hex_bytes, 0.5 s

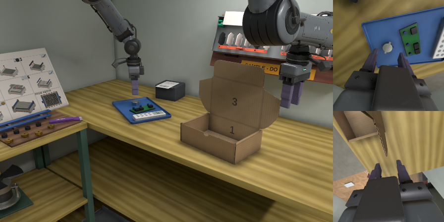R 384 316 923, -4 100 1, 76 2 65, 45. L -150 434 1443, 2 100 1, 9 1 -100, 59. Base. Camera 512, 0 35 94, 100 0 0

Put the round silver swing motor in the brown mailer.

81F8317FE82381B7698497FC801804800800800604800800800
